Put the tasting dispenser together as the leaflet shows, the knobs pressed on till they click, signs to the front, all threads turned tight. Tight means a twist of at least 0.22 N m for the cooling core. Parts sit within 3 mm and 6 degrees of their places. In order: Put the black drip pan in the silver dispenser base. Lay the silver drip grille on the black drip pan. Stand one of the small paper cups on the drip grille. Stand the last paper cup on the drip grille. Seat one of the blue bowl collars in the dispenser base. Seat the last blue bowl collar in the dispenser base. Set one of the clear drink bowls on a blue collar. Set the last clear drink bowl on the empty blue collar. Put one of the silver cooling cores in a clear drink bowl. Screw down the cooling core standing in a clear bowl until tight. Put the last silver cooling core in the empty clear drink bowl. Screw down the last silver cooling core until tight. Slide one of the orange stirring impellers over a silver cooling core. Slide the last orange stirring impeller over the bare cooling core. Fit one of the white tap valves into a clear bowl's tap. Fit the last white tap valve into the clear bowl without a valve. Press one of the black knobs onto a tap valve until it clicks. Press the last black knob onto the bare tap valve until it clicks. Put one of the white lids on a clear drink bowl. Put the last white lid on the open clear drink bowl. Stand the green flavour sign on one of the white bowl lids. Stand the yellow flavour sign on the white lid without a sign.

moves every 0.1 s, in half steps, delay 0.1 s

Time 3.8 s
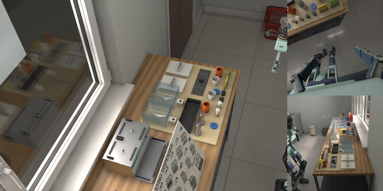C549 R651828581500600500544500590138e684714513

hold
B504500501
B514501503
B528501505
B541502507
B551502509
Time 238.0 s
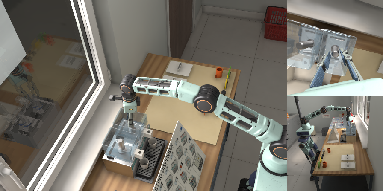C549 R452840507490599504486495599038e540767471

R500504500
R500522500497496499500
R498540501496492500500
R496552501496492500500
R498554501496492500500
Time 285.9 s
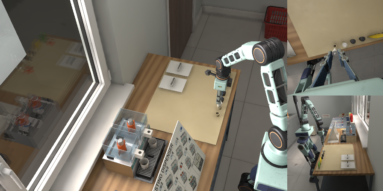C549 R572856548500600501536499593022e599726492

R501392502
R497392499
R488396490
R471404481
R448426464
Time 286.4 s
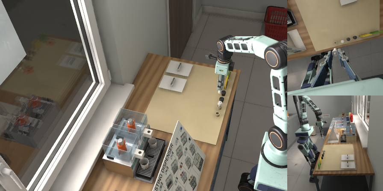C549 R570827547500600501536499593022e605717478

R426452447
R414474439
R411484436498500501500
R411488436
R410488434
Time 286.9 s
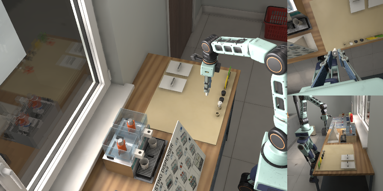C549 R549816532500600500536499593022e603715469

R412490433e480504499
R412490433
R414490437
R411488436
R411488436
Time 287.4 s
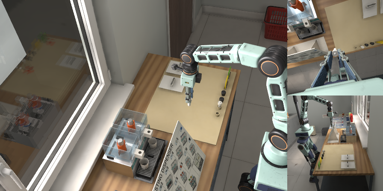C549 R525813514500600500536500593022e596716469

R414490437
R414490437
R413488435
R413488435
R413490435499502503500
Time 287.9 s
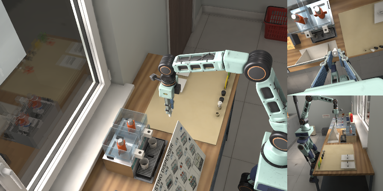C549 R501809496500600500536500593022e583721469

R414490437
R414490437
R413490435
R413496435
R419520441
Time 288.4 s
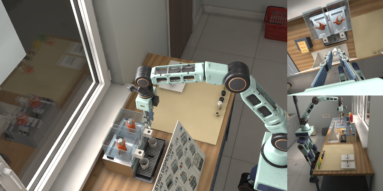C549 R476806478500600500537500593022e565732466

R429548450
R455578468
R480598486
R495598498
R500588500
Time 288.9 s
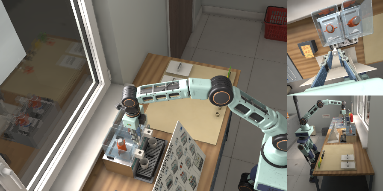C549 R463825468500600500537500593022e551745462

R500564500500500500500
R500542500
R501520502
R503506501
hold
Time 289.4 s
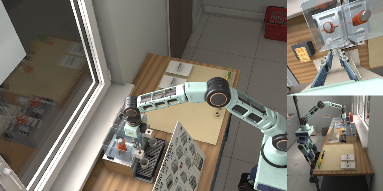C549 R463838468500600500537501593022e549748463

hold
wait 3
R500508500
R500516500499500498500
R500518500
R500514500
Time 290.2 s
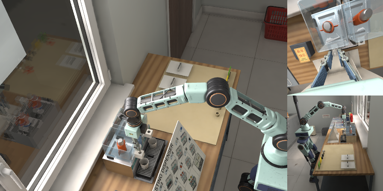C549 R463840468501600499537501593022e548749463

R500514500
R500518500
R500534500e495510510
R500546500
R500542500
